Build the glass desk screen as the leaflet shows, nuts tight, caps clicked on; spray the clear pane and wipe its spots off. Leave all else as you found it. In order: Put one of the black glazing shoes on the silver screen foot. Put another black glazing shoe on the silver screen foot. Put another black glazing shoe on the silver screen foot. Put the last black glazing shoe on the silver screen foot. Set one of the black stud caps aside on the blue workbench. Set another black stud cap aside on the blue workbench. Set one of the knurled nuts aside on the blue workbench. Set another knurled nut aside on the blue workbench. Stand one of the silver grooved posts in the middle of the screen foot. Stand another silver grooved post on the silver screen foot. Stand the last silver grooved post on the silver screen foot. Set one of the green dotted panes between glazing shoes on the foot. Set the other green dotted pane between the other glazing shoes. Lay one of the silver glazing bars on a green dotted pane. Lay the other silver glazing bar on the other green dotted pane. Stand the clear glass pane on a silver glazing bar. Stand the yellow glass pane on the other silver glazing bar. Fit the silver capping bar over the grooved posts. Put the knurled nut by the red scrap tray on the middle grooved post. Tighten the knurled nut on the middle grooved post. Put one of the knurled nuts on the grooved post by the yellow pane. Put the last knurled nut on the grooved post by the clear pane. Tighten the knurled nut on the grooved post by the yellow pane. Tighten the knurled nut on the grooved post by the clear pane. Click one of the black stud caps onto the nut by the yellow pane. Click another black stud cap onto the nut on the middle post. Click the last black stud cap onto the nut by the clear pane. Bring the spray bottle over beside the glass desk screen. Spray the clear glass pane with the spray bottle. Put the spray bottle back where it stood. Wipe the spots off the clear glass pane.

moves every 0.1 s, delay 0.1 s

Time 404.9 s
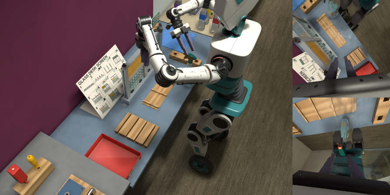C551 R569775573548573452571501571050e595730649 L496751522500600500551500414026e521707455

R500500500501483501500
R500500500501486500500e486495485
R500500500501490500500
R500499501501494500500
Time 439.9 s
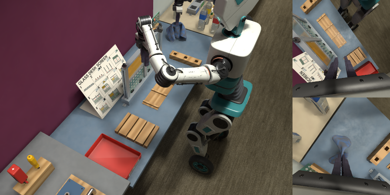C551 R560817704500600500500500400005e622736664 L496751522500600500551500414026e521707455

R500553500
R499549500
R499543500
R500531500
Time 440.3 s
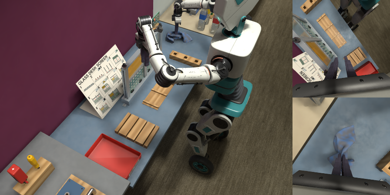C551 R560839704500600500500500400005e617747661 L496751522500600500551500414026e521707455

R500519500
R500509500
hold
hold
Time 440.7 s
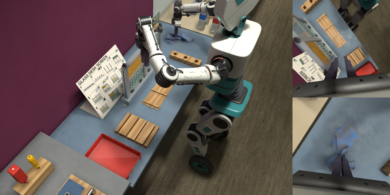C551 R560842704500600500500500400005e615749660 L497750522500600500551500414026e521707455

hold
R500501501
hold
hold
hold
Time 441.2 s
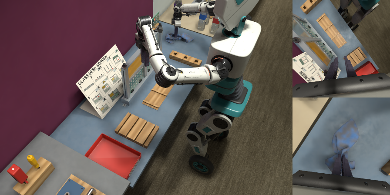C551 R560842704500600500500500400005e615749660 L496751522500600500551500414026e521708455

hold
R500501500
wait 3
R500502500500500500540
R500502500500500500540
R500501500500500500540
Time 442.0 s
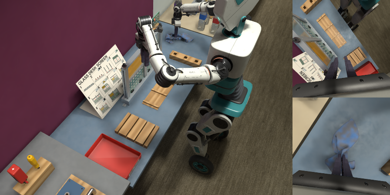C551 R560842704500600500500500400007e615749660 L496750522500600500551500414026e521707455

R500501500500500500540
R500501500500500500540
R500501500500500500525
hold
